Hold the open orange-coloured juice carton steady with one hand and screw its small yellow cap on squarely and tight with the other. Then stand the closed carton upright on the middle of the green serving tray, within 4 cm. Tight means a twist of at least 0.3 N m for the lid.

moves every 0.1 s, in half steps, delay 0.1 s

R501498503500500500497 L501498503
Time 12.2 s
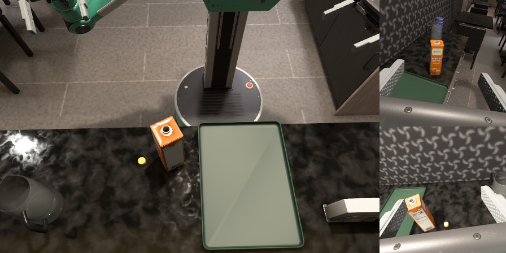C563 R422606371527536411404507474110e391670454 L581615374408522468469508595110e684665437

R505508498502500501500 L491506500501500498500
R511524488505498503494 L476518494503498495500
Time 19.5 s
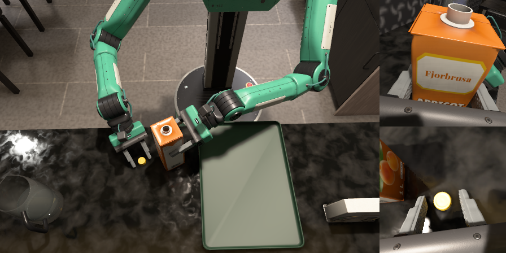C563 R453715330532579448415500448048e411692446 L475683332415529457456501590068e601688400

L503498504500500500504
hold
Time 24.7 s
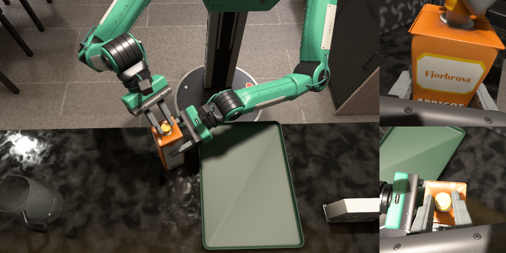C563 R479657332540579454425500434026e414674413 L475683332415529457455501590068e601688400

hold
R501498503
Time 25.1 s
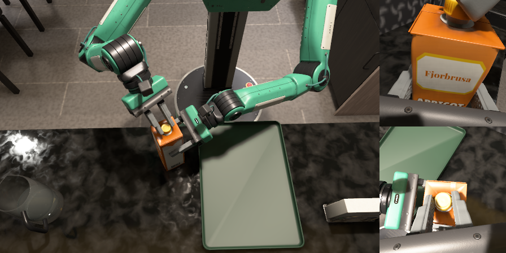C563 R479658332541579454425500434026e414674414 L475683332415529457456501590068e601688400

R502498501500500500520
hold
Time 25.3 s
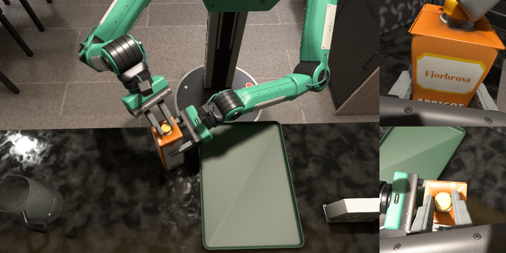C563 R479658332541579454425500434036e414674414 L475683332415529457456501590068e601688400

R503496504
R503496504
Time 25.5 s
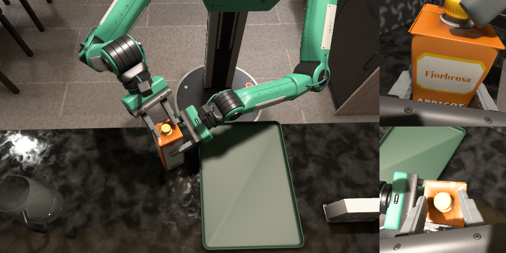C563 R479658332541579454425500434046e414674414 L475683332415529457456501590068e601688400

R503496504495490509500
R502498501492472523500
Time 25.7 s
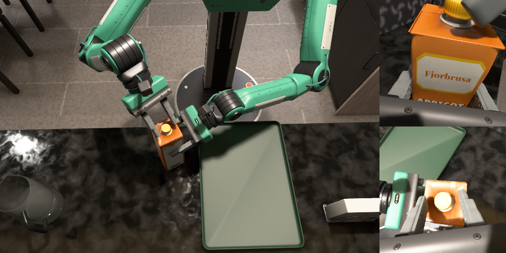C563 R479658332540579454427498432046e414674414 L475683332415529457456501590068e601688400

R501498503491450536500
R501500503490434547500e497458469
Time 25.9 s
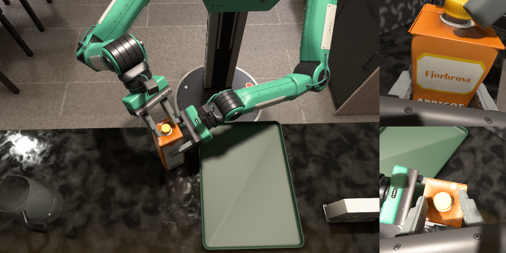C563 R479658332537583458440487421046e413670411 L475683332415529457456501590068e601688400

R501498503488422551500
R501498503491416550500e488434468
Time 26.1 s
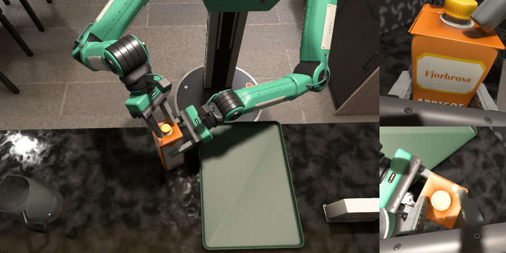C563 R479658332532588465469475409046e413665408 L475683332415529457455501590068e601688400

R498498504492414548500e481420472
R497498505496412545500e486418472
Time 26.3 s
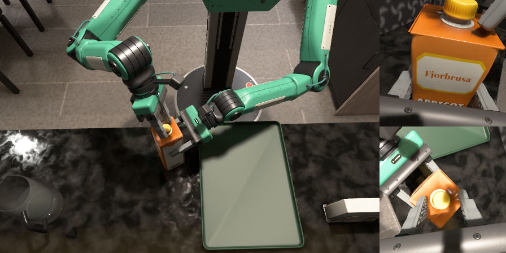C563 R479658332526592471504470405046e410656405 L475683332415529457455501590068e601688400

R500498504500410541500e493420471
R501498503503410536500e497420473
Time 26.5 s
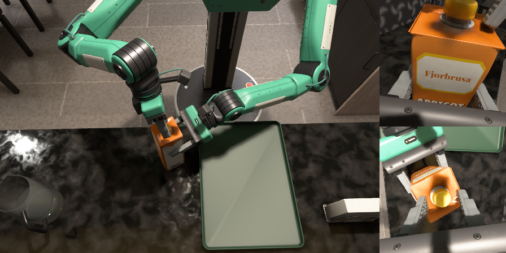C563 R479658333519596479539473412046e409648402 L475683332415529457455501590068e601688400

R500498504505408532500e500418475
R498498504509408530500e506426476
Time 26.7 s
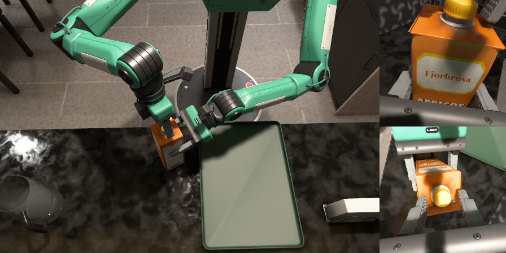C563 R479658333513598486569481430046e409639400 L475683332415529457455501590068e601689400

R500498504511406526500e514426474
R501500503514404521500e518436476
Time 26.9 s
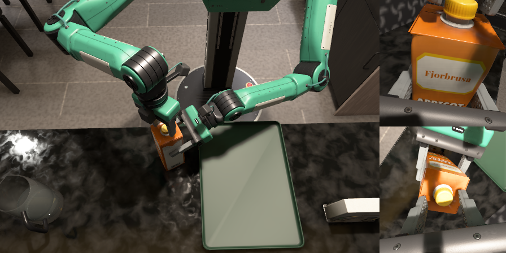C563 R479659333506600494590492457046e410631397 L475683332415529457455501590068e601688400

R501498503510406515500e514442483
R501498503505406507500
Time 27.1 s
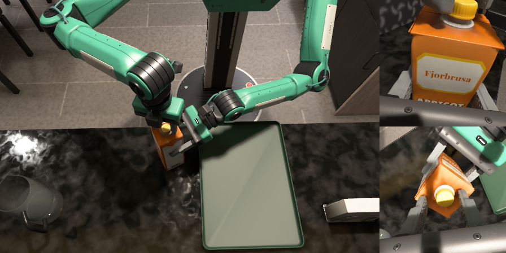C563 R479659333501600500600499490046e411625395 L475683332415529457455501590068e601688400

R501496503501416503493
R503498504500436500500
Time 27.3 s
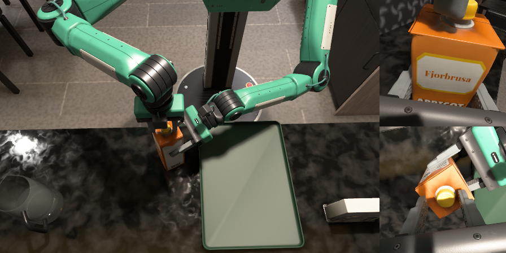C563 R478659333500600501598500522039e411624395 L475683332415529457456501590068e601688400

R503498504498462499500
R503498504500484500500
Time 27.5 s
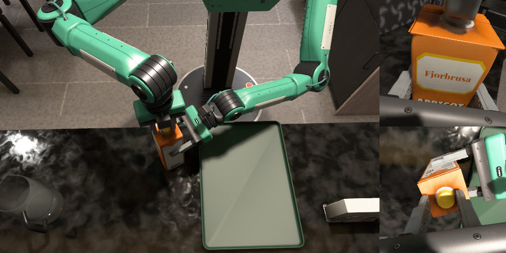C563 R478659333500600500593500537039e411624395 L475683332415529457455501590068e601688400

R502496501500496500461
hold
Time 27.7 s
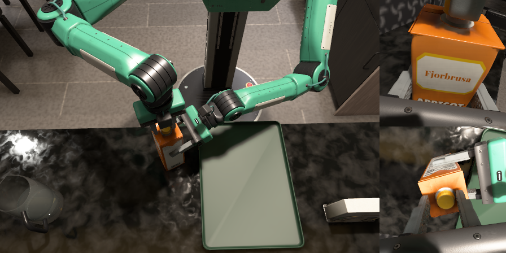C563 R479659333500600501592499539026e412624395 L475683332415530457455501589068e600688400

R500498500
hold
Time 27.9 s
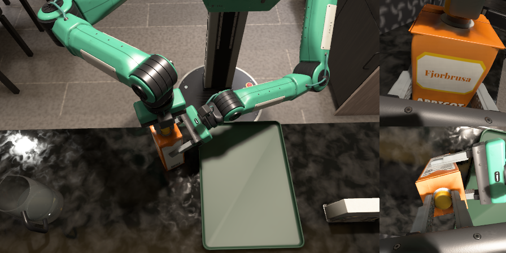C563 R479659333501600501592499539026e412624395 L475683332415530457455501590068e600688400

hold
hold
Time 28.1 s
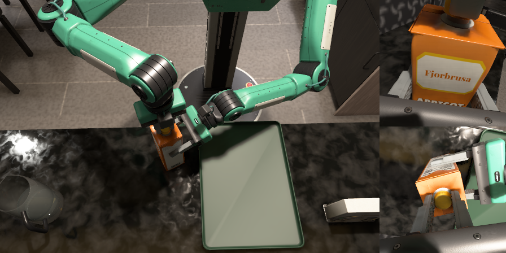C563 R479659333501600501592499539026e412624395 L475683332415529457455501590068e600688400

R500498500499510502500
R499500502499526502500
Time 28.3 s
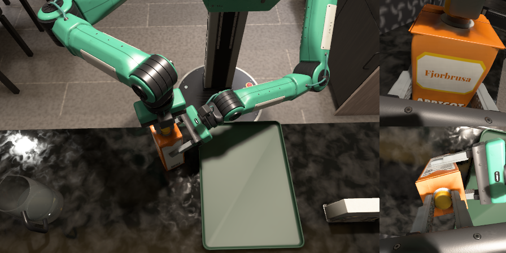C563 R479659333500600501593499537026e412624395 L475683332415529457455501590068e600688400

R499502502499550502500
R499504502499576502500
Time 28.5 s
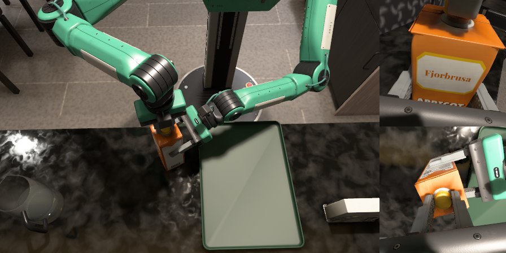C563 R479659333501600501598499522026e411624395 L475683332415529457455501590068e600688400

R499504502501592503500
R499504502501598503500
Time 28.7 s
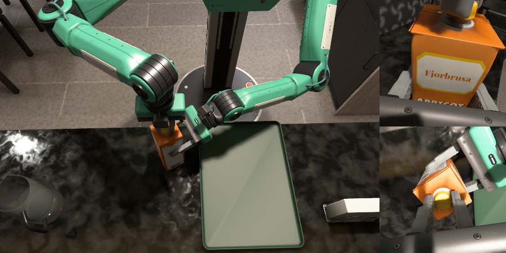C563 R479659333501600501599499490026e412624395 L475683332415529457455501590068e600688400

R497502501501600503500
R497502501503602504500
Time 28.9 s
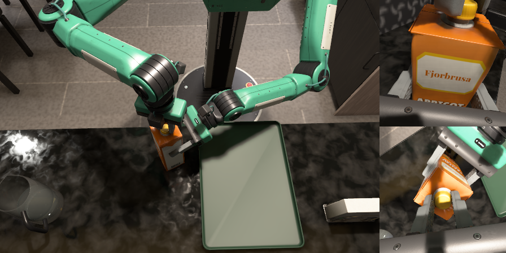C563 R479659333501600501590500456026e412625395 L475683332415529457455501590068e600688400

R496504503503600504500
R496504503503600504500 L505498503
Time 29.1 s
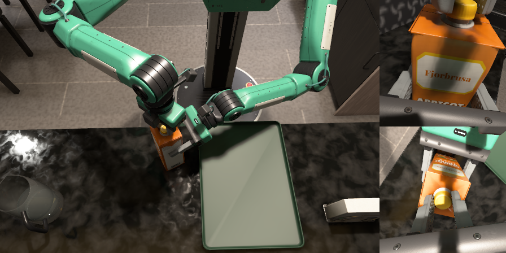C563 R479659333501600501568500427026e412625395 L475683332415530457455501590068e600688400

R496502503503600504500
R496502503503600504500
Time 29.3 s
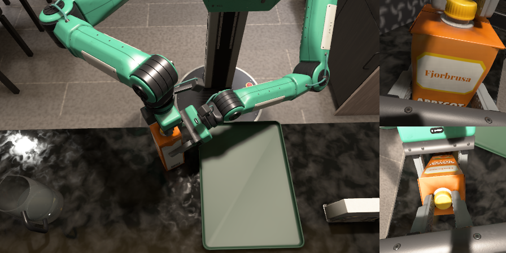C563 R479659333502600501538500408026e412625395 L475683332415530457456501590068e600688400

R497502505504600505500
R497502505504600505500
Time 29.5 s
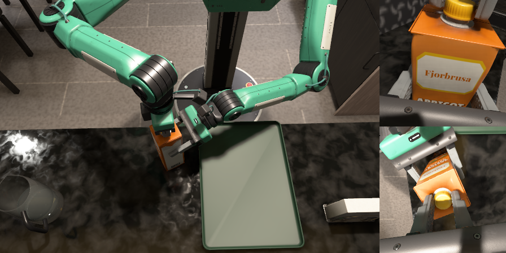C563 R479659333502600500504500400026e412626395 L475683332415530457456501590068e600688400

R497502505505600503500
R496504507505600503500
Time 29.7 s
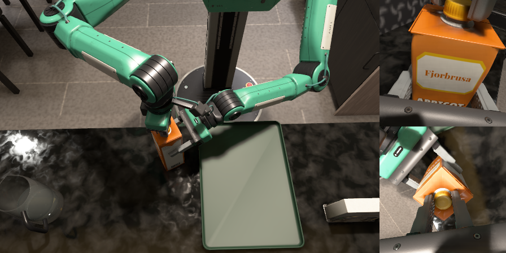C563 R479659333502600500469501405026e412626395 L475683332415530457456502590068e600688400

R496504507505600503500
R499504506506598501500
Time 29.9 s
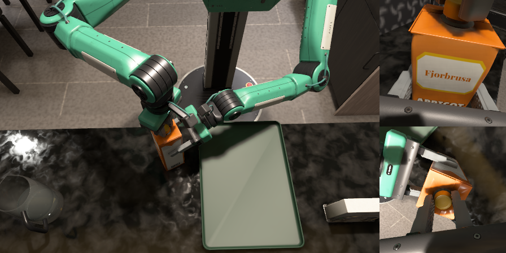C563 R479659333501600500437501422026e412626395 L474683332415529457456502590068e600688400

R499504506506600501500
R499504506506600501500
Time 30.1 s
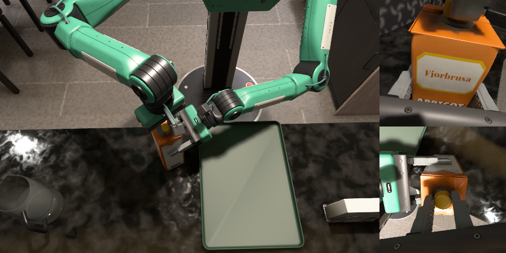C563 R479659333501600500414501449026e412627395 L475683332415529457456502590068e600688400

R499502506504600500500
R499502506504600500500
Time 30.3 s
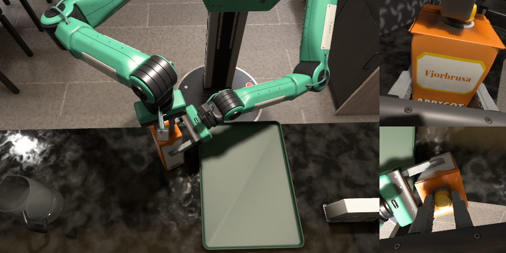C563 R479659333501600500402501482026e412627395 L475683333414529457456502590068e600688400

R499502506504598500500 L504498500
R502502505504590500500
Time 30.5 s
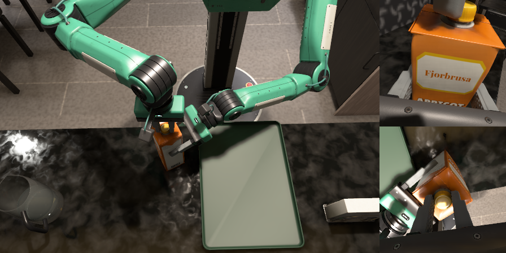C563 R479659333502600500402502517026e412627395 L475683333414529457456502590068e601688400

R502502505502580501500
R502502505502576501500
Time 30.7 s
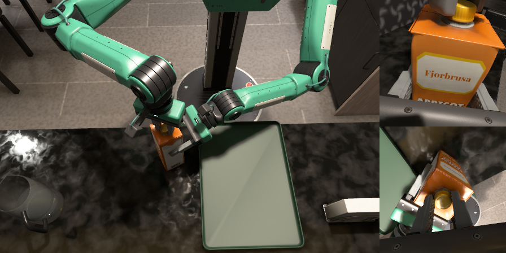C563 R479659333502600500411501545026e412628395 L475683332414529457456502590068e601689400

R502502505503574499500
R502504505503564499500
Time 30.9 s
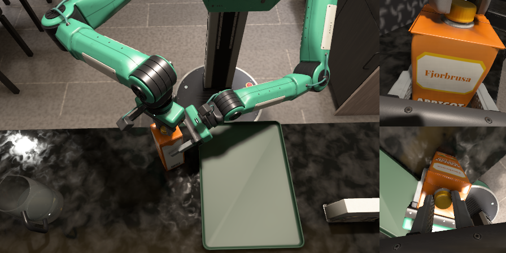C563 R479659333502600500426501567026e412628395 L475683332414529457456502590068e601689400

R502502505502552501500
R502502505502546501500
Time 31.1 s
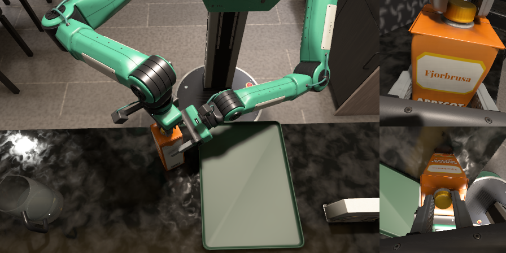C563 R479659333502600500439501579026e412628395 L475683332414529458456502590068e601688400

R502502505502546501500
R502502505502548501500
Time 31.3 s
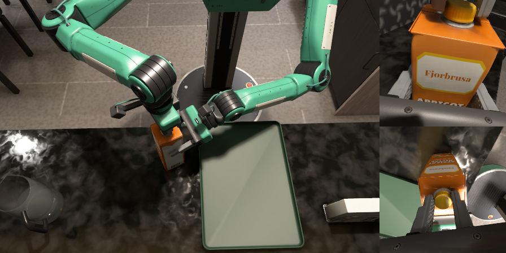C563 R479659333502600500451501587026e412628395 L475683332414529458457502590068e601688399

R503504504502548501500
R503502504502538501500
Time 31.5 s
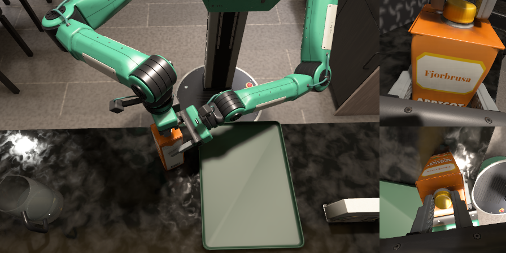C563 R479659333501600500466501594026e412629395 L475683332414529459457501590068e601688399

R503502504502528501500
R501498503500492500500 L503498504500500500500
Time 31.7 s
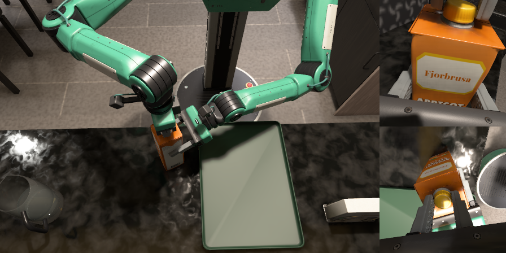C563 R479659333501600500473501596026e412629395 L475683332414529459457501590068e601687399

R501498503
hold
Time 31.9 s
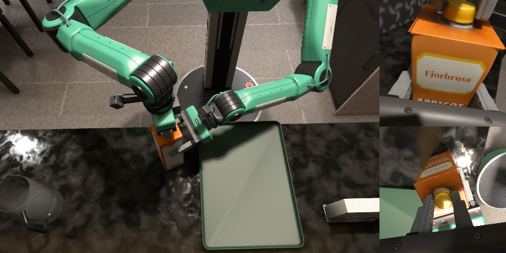C563 R479659333502600500468501595026e412629395 L475683332414529458456501590068e601688399

hold
hold
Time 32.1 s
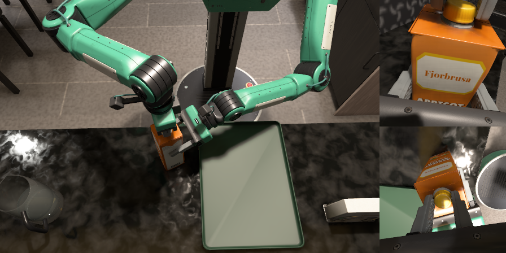C563 R479659333501600500468501595026e412629395 L475683332414529458456501590068e601688399

R501498503500498500520
hold
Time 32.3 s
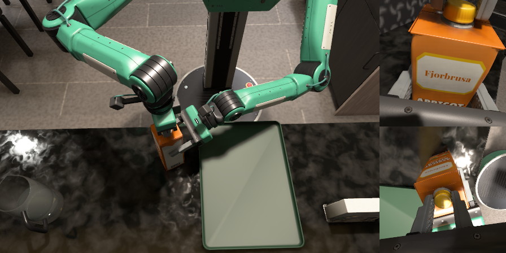C563 R479659333502600500468501595026e412629395 L475683332414529458456501590068e601688399

hold
hold
